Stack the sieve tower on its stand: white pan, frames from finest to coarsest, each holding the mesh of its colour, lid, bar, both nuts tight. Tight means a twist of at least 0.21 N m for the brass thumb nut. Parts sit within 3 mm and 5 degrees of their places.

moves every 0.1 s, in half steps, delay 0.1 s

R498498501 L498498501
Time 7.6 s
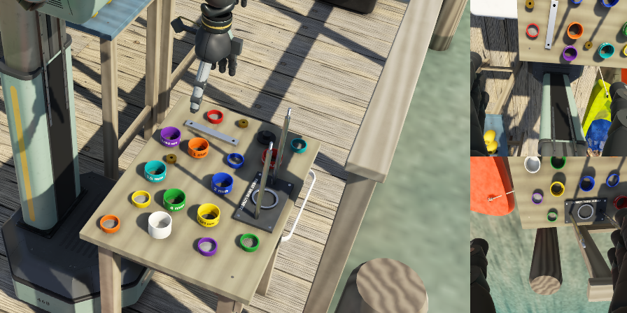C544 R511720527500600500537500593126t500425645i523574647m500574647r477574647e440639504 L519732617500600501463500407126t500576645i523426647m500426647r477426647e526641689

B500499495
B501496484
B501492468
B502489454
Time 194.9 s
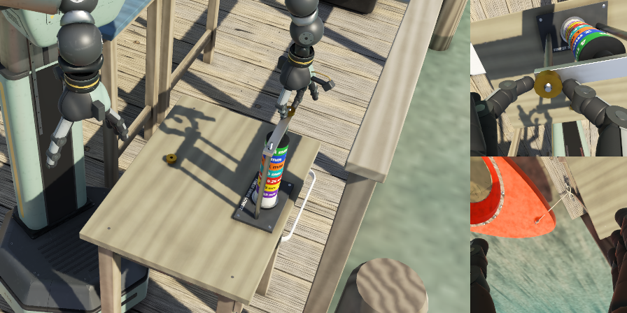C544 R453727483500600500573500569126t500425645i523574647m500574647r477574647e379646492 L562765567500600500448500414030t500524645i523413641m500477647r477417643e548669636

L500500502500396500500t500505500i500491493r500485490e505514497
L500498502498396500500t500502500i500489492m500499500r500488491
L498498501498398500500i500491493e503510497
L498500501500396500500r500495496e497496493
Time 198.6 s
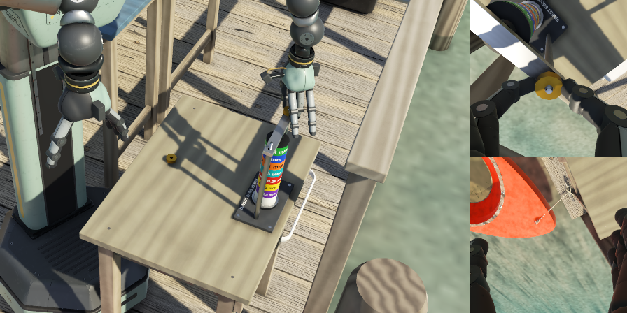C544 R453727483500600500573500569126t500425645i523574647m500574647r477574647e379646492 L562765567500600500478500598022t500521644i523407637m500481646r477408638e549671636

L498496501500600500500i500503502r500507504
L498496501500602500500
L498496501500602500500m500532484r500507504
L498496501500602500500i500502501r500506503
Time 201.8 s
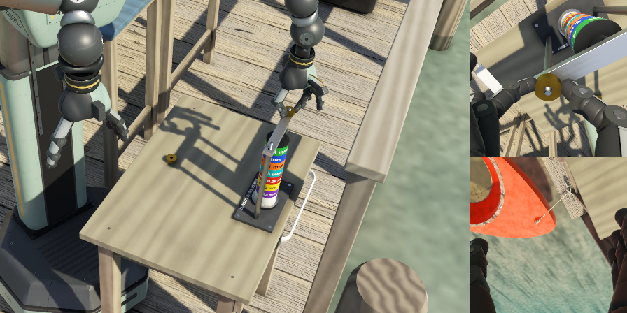C544 R453727483500600500573500569126t500425645i523574647m500574647r477574647e379646492 L563765566500600500413500450021t500520644i523422645m500481646r477422645e547667636

L495498503500514500500
hold
hold
L496498501500504502500t500485494m500525490
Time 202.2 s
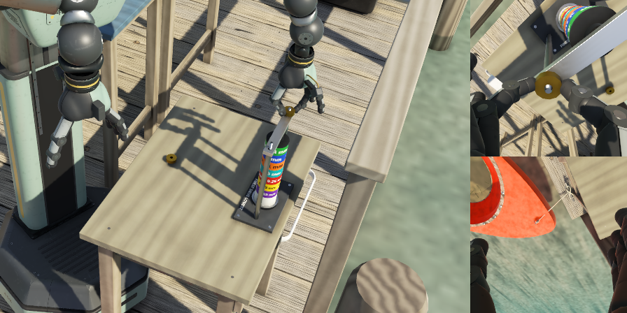C544 R453727483500600500573500569126t500425645i523574647m500574647r477574647e379646492 L563765567500600500408500460021t500520644i523422645m500481646r477422645e547667636

L496498501500506502500t500495498m500509497
L496498501500504500500t500501500m500501500
L498498501500494500500m500500499
L498498501500456500500t500501500m500500499
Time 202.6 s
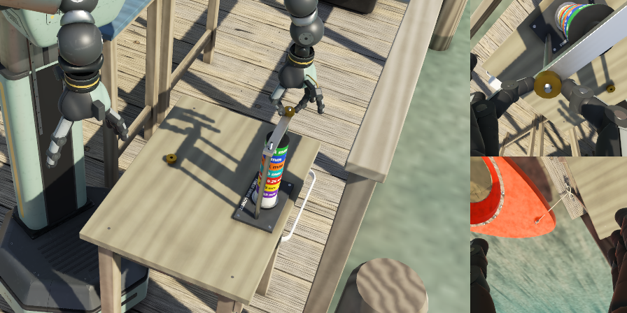C544 R453727483500600500573500569126t500425645i523574647m500574647r477574647e379646492 L562765567500600500408500461024t500521644i523422645m500479647r477422645e547666635

L498498501500416500500t500501500
L498498501500400500500t500503500m500499500e504514499
L498498501500396500500t500508500i500492496m500494500r500492496
L498498501500394500500t500513500i500486493m500490500r500486492
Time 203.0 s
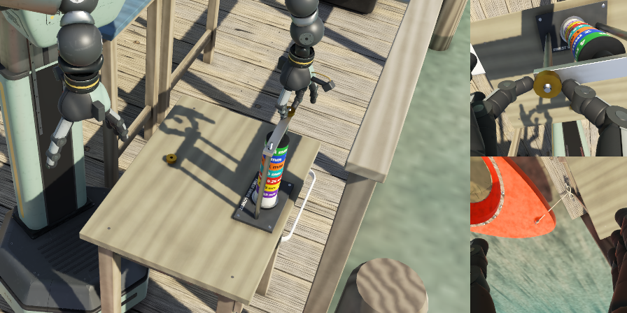C544 R453727483500600500573500569126t500425645i523574647m500574647r477574647e379646492 L562765567500600500447500415029t500524644i523422645m500477646r477422645e548669636

L498498501498394500500i500486492m500489500r500486492
L498500501500394500500i500487491m500493500r500487492e504512499
L499500504500394500500i500488491m500497500r500490493
L500498502500394500500r500491493e499498494
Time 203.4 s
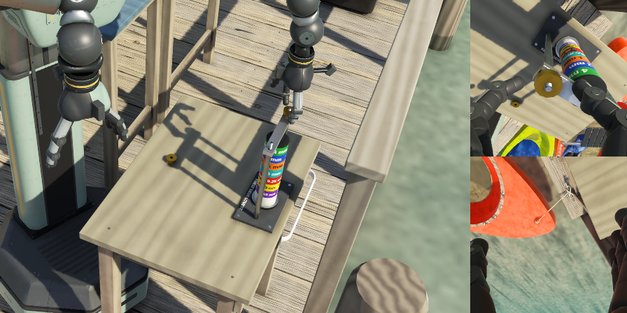C544 R453727483500600500573500569126t500425645i523574647m500574647r477574647e379646492 L562765567500600500525500403050t500535644i523405635m500466646r477405635e549672637

L498494501500400500500i500495496r500494495
L496476499500438500500t500500501i500498498
L494460501500476500500e491472496
L474460496500490498500i500499499r500499499e485460492
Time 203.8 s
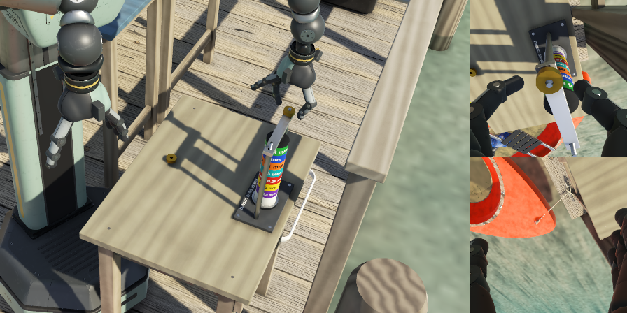C544 R453727483500600500573500569126t500425645i523574647m500574647r477574647e379646492 L562762567499600500574500433052t500536645i523399630m500466646r477398630e549672637

L450474492500486500500e490474491
L432498492500476500500
L421516496500468500500
L421534504500466500500
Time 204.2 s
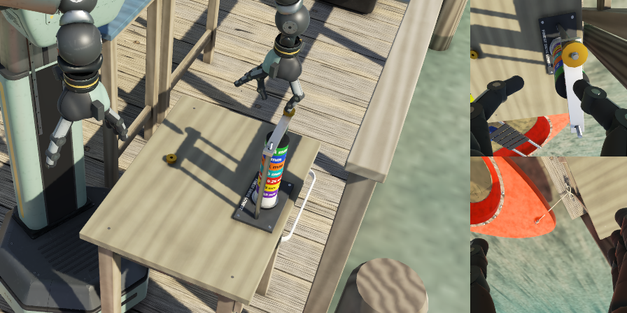C544 R453727483500600500573500569126t500425645i523574647m500574647r477574647e379646492 L551759565500600500583500445051t500535645i523398629m500466646r477398629e547667637

L428546510500466502500
L431554514500464502500
L437556516500462500500
L438560518498462500500
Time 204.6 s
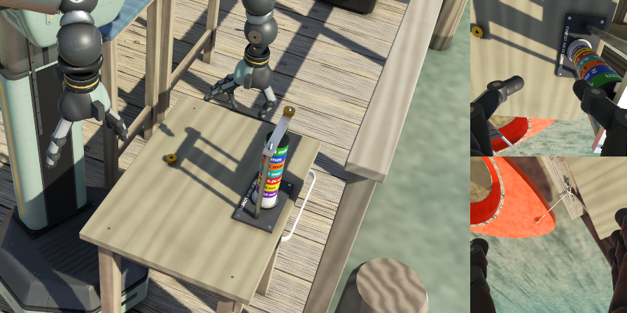C544 R453727483500600500573500569126t500425645i523574647m500574647r477574647e379646492 L535769568500600500595500469051t500535645i523398629m500466646r477398629e549672636

L438562520498464500500e508532485
L440562521500464502500e505530479
L440564521500464502500
L442564521500464500500
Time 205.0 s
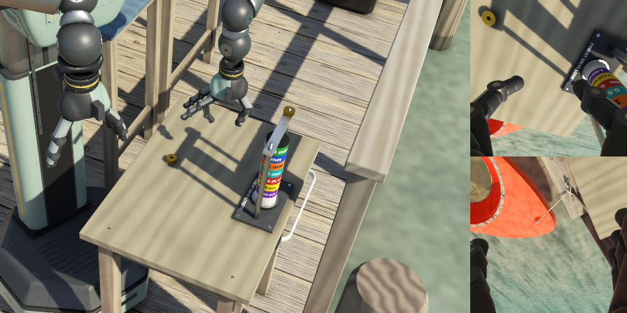C544 R453727483500600500573500569126t500425645i523574647m500574647r477574647e379646492 L522783572500600500600500496051t500535645i523398629m500466646r477398629e551679632

L444564522500464500500e504556472
L444562520500464500500
L442564521498464500500
L444564522498464500500
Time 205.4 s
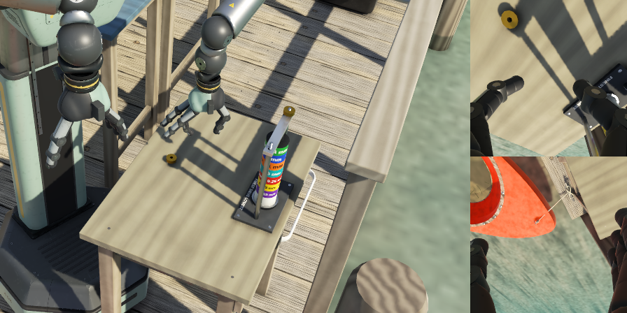C544 R453727483500600500573500569126t500425645i523574647m500574647r477574647e379646492 L510798576500600500597499524051t500535645i523398629m500466646r477398629e552690626

L443564524500464502500
L444564522500464502500
L444564522498466500500e488556464
L453552518498472500500
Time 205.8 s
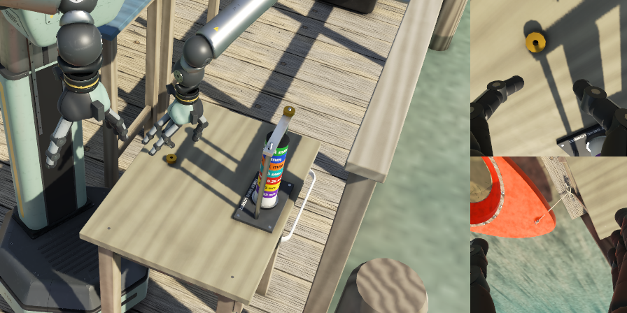C544 R453727483500600500573500569126t500425645i523574647m500574647r477574647e379646492 L497813581500600500587500550051t500535645i523398629m500466646r477398629e550703619

L462538514500478500500
L481520510500488500500
L495506505
hold
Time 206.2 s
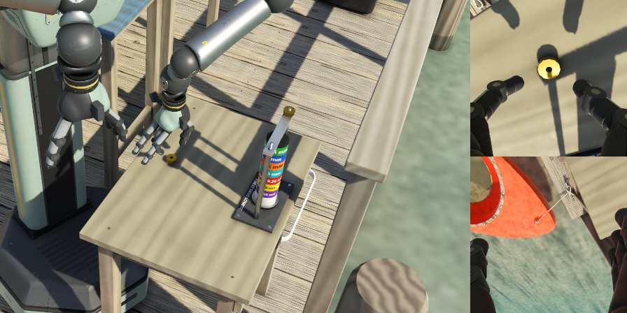C544 R453727483500600500573500569126t500425645i523574647m500574647r477574647e379646492 L491820583500600500579500561051t500535645i523398629m500466646r477398629e548712614

hold
hold
hold
L500524502t500496500m500503500
L499546504t500493500m500507500
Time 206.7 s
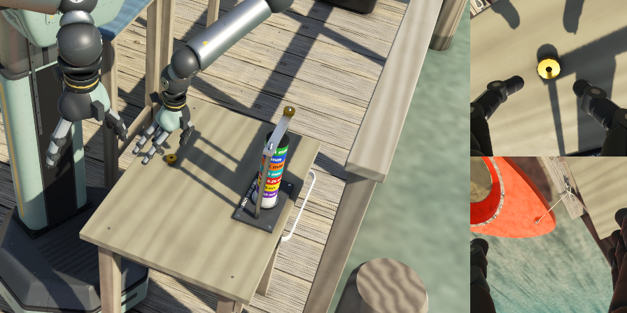C544 R453727483500600500573500569126t500425645i523574647m500574647r477574647e379646492 L491820583500600500579500561051t500535645i523398629m500466646r477398629e548712614

L499544506t500490500m500510500
L500530502t500488500m500511500
L498522501t500496499m500504499
L498514501t500489497i500504503m500515496r500503503
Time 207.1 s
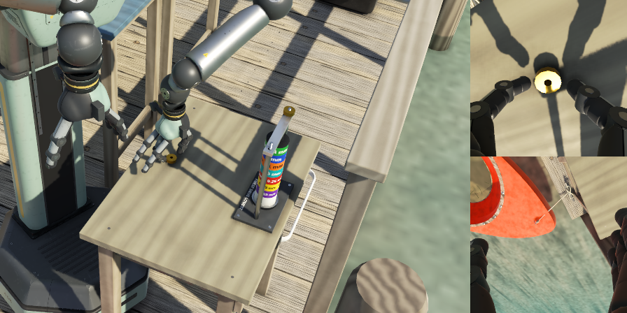C544 R453727483500600500573500569126t500425645i523574647m500574647r477574647e379646492 L491828583500600500579500561037t500528645i523398629m500474646r477398629e547718615

L500506502t500497500i500499500m500502500r500499500
Lt500498500m500502500r500499500
Lt500492498i500503502m500510497r500502502
Lt500486495i500506505m500520492r500506505
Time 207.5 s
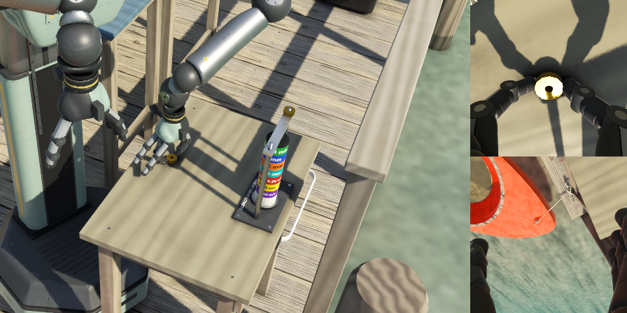C544 R453727483500600500573500569126t500425645i523574647m500574647r477574647e379646492 L491830583500600500579500561026t500523645i523398629m500479646r477397629e546719615

Lt500487495i500506505r500506505
L500496500500498500500t500487496i500506505m500518494r500506505
L505476495500494500500t500488496i500506505m500517494r500506505
L513452489500490500500t500489496i500507505m500516494r500506505e509460498
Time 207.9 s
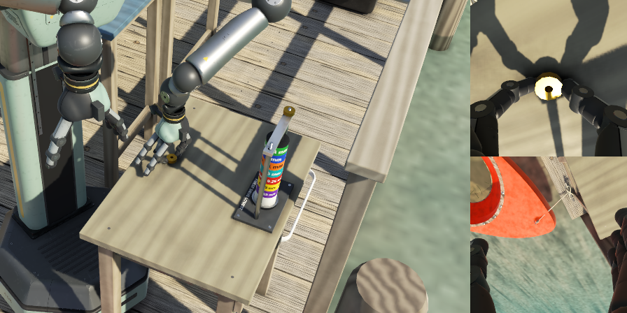C544 R453727483500600500573500569126t500425645i523574647m500574647r477574647e379646492 L491830583500600500579500561022t500521644i523404635m500481645r477403634e546719615

L528432476500480500500t500490497i500507504m500515495r500506504
L541416465500470500500t500491497i500506504
L548412460500466500500i500507504m500514495
L551412459500466500500i500506503
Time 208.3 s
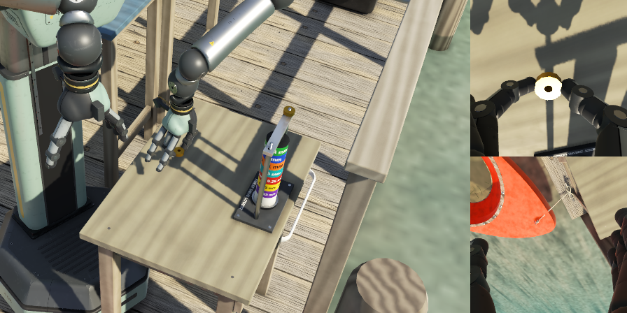C544 R453727483500600500573500569126t500425645i523574647m500574647r477574647e379646492 L496819579500600500571500570023t500521644i523412640m500480646r477412640e549708616

L551414459500466500500t500492498i500504502m500513496
L551414459500464500500i500503501e502444511
L553414457500462500500i500503501e500438508
L553416457500464500500e494428501
